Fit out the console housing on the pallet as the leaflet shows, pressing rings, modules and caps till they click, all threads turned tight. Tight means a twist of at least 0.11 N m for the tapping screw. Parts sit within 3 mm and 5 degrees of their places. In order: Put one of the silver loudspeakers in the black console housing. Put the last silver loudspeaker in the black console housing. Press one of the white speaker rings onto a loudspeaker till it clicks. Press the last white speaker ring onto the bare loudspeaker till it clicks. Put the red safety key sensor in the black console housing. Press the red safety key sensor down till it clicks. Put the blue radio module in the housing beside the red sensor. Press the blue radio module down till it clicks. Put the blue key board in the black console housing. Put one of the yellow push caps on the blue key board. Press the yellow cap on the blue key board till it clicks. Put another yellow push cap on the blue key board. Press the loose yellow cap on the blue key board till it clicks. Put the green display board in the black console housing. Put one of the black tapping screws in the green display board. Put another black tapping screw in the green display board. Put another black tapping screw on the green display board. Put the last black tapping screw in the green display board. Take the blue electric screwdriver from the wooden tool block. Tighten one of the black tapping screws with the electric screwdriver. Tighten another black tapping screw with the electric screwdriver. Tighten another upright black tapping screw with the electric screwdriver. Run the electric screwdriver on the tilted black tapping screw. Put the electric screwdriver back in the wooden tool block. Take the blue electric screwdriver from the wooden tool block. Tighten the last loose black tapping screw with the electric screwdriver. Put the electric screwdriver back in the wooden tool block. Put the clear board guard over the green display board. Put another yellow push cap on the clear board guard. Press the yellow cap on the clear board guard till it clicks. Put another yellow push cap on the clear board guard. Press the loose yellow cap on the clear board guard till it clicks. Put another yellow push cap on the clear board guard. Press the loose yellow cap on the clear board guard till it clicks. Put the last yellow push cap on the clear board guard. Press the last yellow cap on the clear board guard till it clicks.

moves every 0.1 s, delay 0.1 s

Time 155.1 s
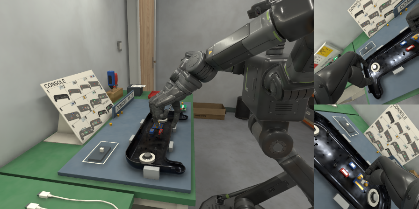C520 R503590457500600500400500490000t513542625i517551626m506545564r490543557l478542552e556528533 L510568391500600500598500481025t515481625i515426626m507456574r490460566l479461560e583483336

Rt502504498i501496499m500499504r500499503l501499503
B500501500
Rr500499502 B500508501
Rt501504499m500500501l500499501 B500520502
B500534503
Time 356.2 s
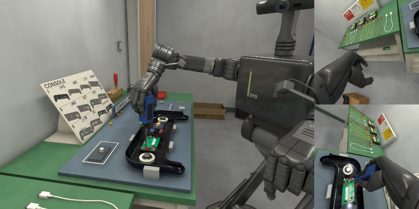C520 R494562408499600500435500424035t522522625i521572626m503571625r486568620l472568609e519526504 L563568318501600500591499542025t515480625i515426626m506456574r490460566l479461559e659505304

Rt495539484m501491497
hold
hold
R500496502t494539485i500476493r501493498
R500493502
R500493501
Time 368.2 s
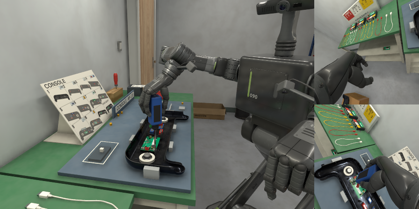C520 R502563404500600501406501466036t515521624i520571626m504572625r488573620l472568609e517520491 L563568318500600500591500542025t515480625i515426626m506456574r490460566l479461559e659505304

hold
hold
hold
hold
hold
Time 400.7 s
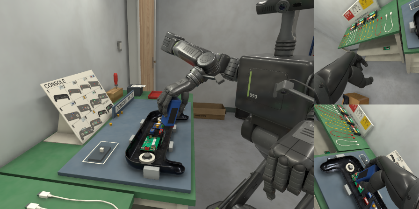C520 R514564407484599502407486465036t515521624i522571626m504572625r487573620l472568609e521505489 L563568318501600500591499542025t515480625i515426626m506456574r490460566l479461559e659505304

R481492509497500487500
R486493507497500490500
R491495505498500494500
hold
R499498501500500499500
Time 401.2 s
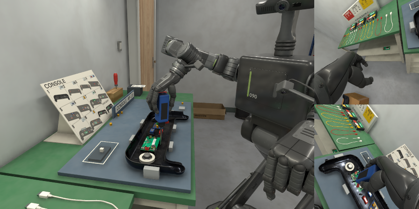C520 R508562409499600498406499466036t515521624i522571626m504572625r487573620l472568609e522508497 L562568318501600500591499542025t515480625i515426626m506456574r490460566l479461559e659505304

hold
hold
hold
R499498498
R497497495501501500500
R495496493501501499500
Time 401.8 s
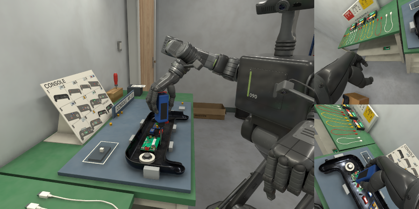C520 R508562409500600498406499466036t515521624i521571626m504572625r487573620l472568609e522508497 L563568318501600500591499542025t515480625i515426626m506456574r490460566l479461559e659505304

R495496493501500499500
R495498494
R497499495
R497499495
R497499495
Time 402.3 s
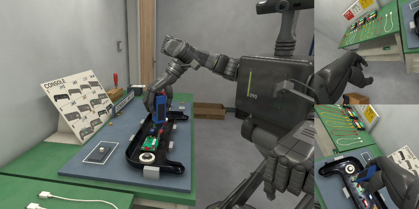C520 R505562405501600500406501466036t515521624i522571626m504572625r487573620l472568609e521508493 L563568318501600500591499542025t515480625i515426626m506456574r490460566l479461559e659505304

R498501497
R500503500
R500504502
R500503502
R500502503
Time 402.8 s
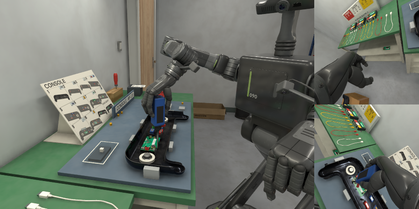C520 R504563403501600500406501466036t515521624i522571626m504572625r487573620l472568609e520509491 L563568318501600500591499542025t515480625i515426626m506456574r490460566l479461559e659505304

hold
R501499504
Rt502540485i498478493r501491498
R501497504
R502497503
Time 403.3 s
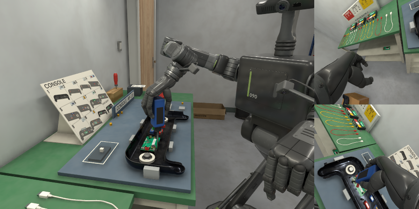C520 R504565404501600500406501466036t515521624i521571626m504572625r487573620l472568609e520509492 L563568318501600500591499542025t515480625i515426626m506456574r490460566l479461559e659505304

R502498503
R502498503
R502498503
R503498503
hold
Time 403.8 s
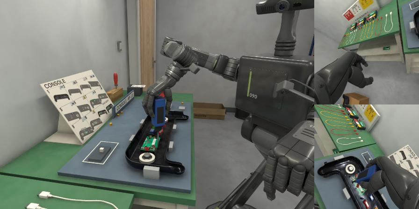C520 R505564405501600500406501466036t515521624i520571626m504572625r487572620l472568609e520509493 L563568318501600500591499542025t515480625i515426626m506456574r490460566l479461559e659505304

R502498502
R502498502
hold
hold
hold
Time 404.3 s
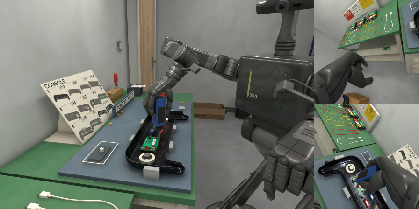C520 R506565405501600500406501466036t515521624i520571626m504572625r487572620l472568609e520509493 L563568318501600500591499542025t515480625i515426626m506456574r490460566l479461559e659505304

hold
R499498500
R498498499
R497498499t500540485
R497498501
R499498503
R500498504
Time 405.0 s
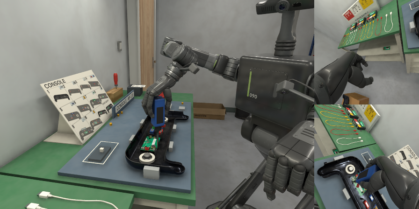C520 R504564405501600500406501466036t515521624i520571626m504572625r487573620l472568609e520509493 L563568318501600500591499542025t515480625i515426626m506456574r490460566l479461559e659505304

R501498505
R501497505
R502497505
R502498505
R501498505
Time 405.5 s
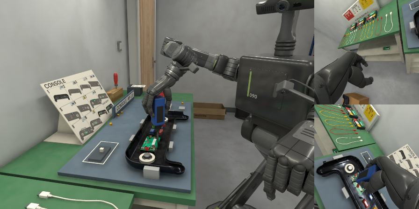C520 R505564406501600500406501466036t515521624i520571626m504572625r487573620l472568609e521509494 L563568318501600500591499542025t515480625i515426626m506456574r490460566l479461559e659505304

R501498505
R501498505
R502498505
R501498505e502496503
R501498505
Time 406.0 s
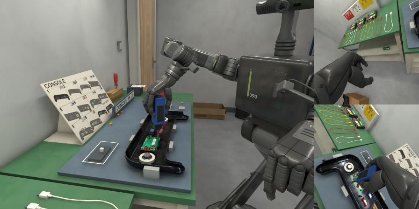C520 R505564408501600500406501466036t515521624i520571626m504572625r487573620l472568609e521510496 L563568318501600500591499542025t515480625i515426626m506456574r490460566l479461559e659505304

R501498505
R502498505
hold
hold
R500498501
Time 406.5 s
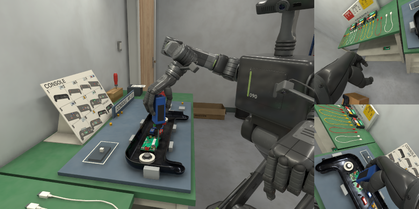C520 R505564410501600500406501466036t515521624i520571626m504572625r487573620l472568609e521509498 L563568318501600500591499542025t515480625i515426626m506456574r490460566l479461559e659505304

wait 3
R501498502
R501498503
R501498504
hold
R502498503
hold
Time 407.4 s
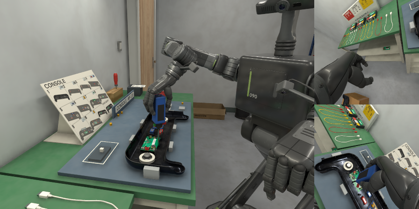C520 R505564411501600500406501466036t515521624i520571626m504572625r487573620l472568609e522509499 L563568318501600500591499542025t515480625i515426626m506456574r490460566l479461559e659505304

R503498502
R503498502
R503498501
R503498501
hold
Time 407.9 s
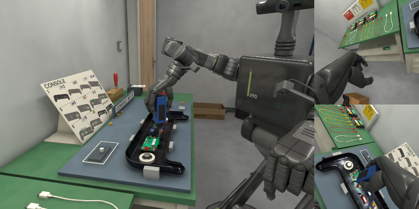C520 R506564411501600500406501466036t515521624i520571626m504572625r487573620l472568609e522509499 L563568318501600500591499542025t515480625i515426626m506456574r490460566l479461559e659505304

hold
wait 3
R501496501
R501494501
R500492501
R500492501
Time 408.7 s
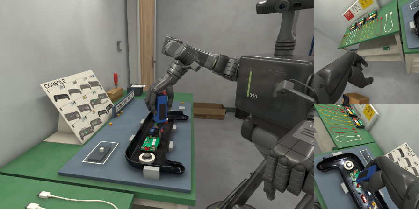C520 R507563411501600500406501466036t515521624i520571626m504572625r487573620l472568609e522508499 L563568318501600500591499542025t515480625i515426626m506456574r490460566l479461559e659505304

R500493501
R500494501
hold
hold
hold
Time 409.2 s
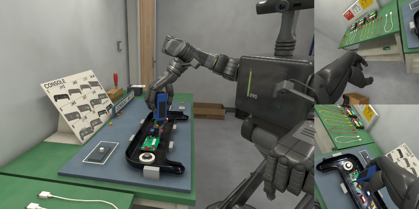C520 R507561411501600500406501466036t515521624i520571626m504572625r487573620l472568609e522508499 L563568318501600500591499542025t515480625i515426626m506456574r490460566l479461559e659505304

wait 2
R499499503
R498500505
R498502505
R500503503
R501504501
R501504501
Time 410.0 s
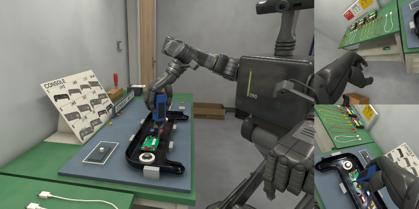C520 R506563412501600500406501466036t515521624i520571626m504572625r487573620l472568609e522509500 L563568318501600500591499542025t515480625i515426626m506456574r490460566l479461559e659505304

R501502501
R502500501
hold
R503498501
hold
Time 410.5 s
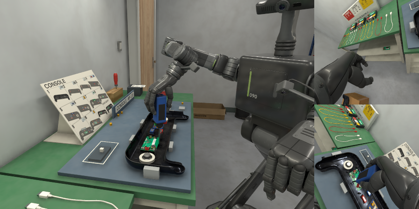C520 R506564412501600500406501466036t515521624i520571626m504572625r487573620l472568609e522509500 L563568318501600500591499542025t515480625i515426626m506456574r490460566l479461559e659505304

R503498501
hold
R502498501
R502498501
R503498501
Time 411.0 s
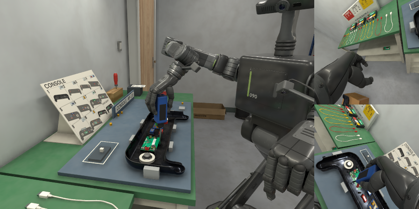C520 R507564412501600500406501466036t515521624i520571626m504572625r487573620l472568609e522509500 L563568318501600500591499542025t515480625i515426626m506456574r490460566l479461559e659505304

R503498501
R503498501
hold
R502498501
R502498501
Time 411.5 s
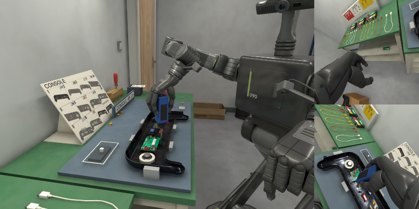C520 R508564412501600500406501466036t515521624i520571626m504572625r487573620l472568609e522509500 L563568318501600500591499542025t515480625i515426626m506456574r490460566l479461559e659505304

R502498501
R502498501
hold
hold
hold
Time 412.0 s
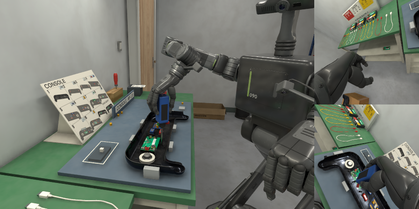C520 R509564412501600500406501466036t515521624i520571626m504572625r487573620l472568609e522509499 L563568318501600500591499542025t515480625i515426626m506456574r490460566l479461559e659505304

hold
hold
hold
R500494502
R501490503
R503491504t499540485i501478494m501489497r500491497
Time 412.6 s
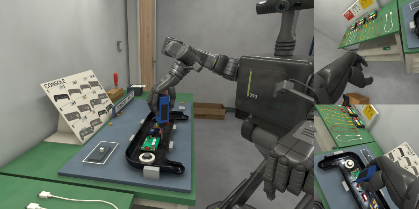C520 R509564412501600500406501466036t515521624i520571626m504572625r487573620l472568609e522509500 L563568318501600500591499542025t515480625i515426626m506456574r490460566l479461559e659505304

R505495506
R506498507
R506498507
R505500505
R502502502t502540485i499480493r502491498
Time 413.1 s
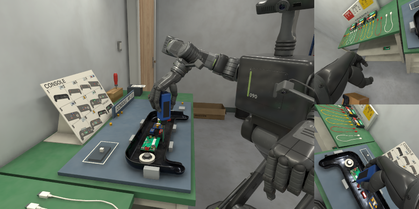C520 R511562414501600500406501466036t512520624i522570626m504573625r486573620l472568609e523508502 L563568318501600500591499542025t515480625i515426626m506456574r490460566l479461559e659505304

R501504501
R500504500
R500502501t503540485i498480494
R499500501
R499499501
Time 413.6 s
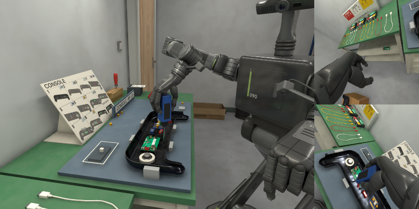C520 R511564414501600500406501466036t513520624i522570625m504573625r487573620l472568609e522509502 L563568318501600500591499542025t515480625i515426626m506456574r490460566l479461559e659505304

R499499500
R499498500
R499498500t504540485
R499498500
R499498500
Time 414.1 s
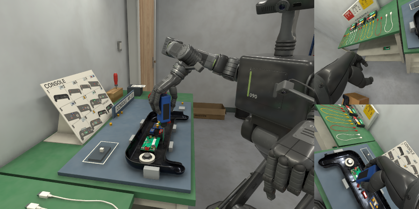C520 R510565414501600500406501466036t513521624i521571626m504573625r487573620l472568609e522509501 L563568318501600500591499542025t515480625i515426626m506456574r490460566l479461559e659505304

hold
R499498500
R499498500
R499498500
hold
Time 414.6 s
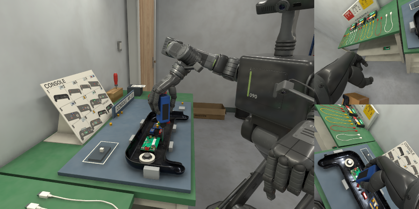C520 R510565413501600500406501466036t514520624i521571626m504573625r487573620l472568609e522509501 L563568318501600500591499542025t515480625i515426626m506456574r490460566l479461559e659505304

R499498500
hold
hold
hold
hold
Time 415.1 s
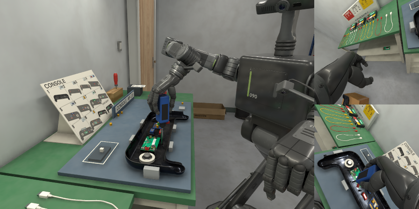C520 R509565413501600500406501466036t514520624i521571626m504573625r487573620l472568609e522509501 L563568318501600500591499542025t515480625i515426626m506456574r490460566l479461559e659505304

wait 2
R500498500
Rt504540485i499479494m500489496
R500498499
hold
R500498500
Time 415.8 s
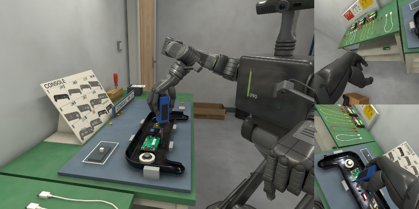C520 R509565413501600500406501466036t516520625i521571626m504572625r487572620l472568609e522509500 L563568318501600500591499542025t515480625i515426626m506456574r490460566l479461559e659505304

R500498500
R500498499
hold
hold
R501498500
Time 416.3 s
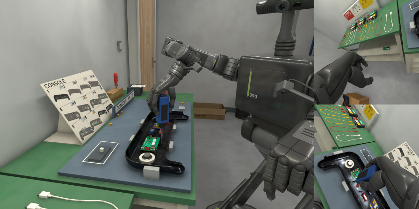C520 R509565412501600500406501466036t516520625i521571626m504572625r487572620l472568609e522509500 L563568318501600500591499542025t515480625i515426626m506456574r490460566l479461559e659505304

hold
R501497502
R501495503
R503492502
R506490501
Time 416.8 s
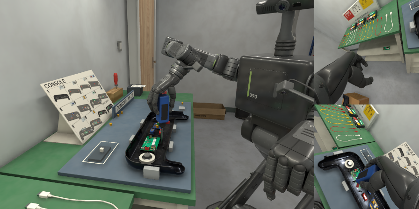C520 R509563412501600500406501466036t516520625i521571626m504572625r487572620l472568609e522509500 L563568318501600500591499542025t515480625i515426626m506456574r490460566l479461559e659505304

hold
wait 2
R500498501
hold
hold
R502498498
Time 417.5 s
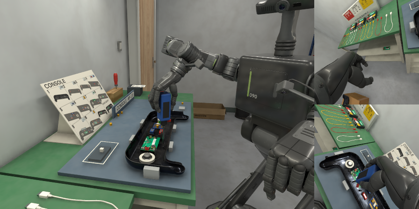C520 R510562412501600500406501466036t516520625i521571626m504572625r487572620l472568609e522508500 L563568318501600500591499542025t515480625i515426626m506456574r490460566l479461559e659505304

R503498495t501540485
R504498494
R504499494e500495492
R503501497
R502502499
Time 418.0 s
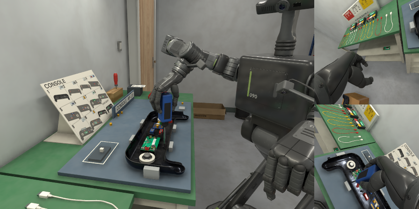C520 R511562409501600500406501466036t516520625i521571626m504572625r487572620l472568609e522507497 L563568318501600500591499542025t515480625i515426626m506456574r490460566l479461559e659505304

R501503501
R500503502
hold
R499500503
R499499503
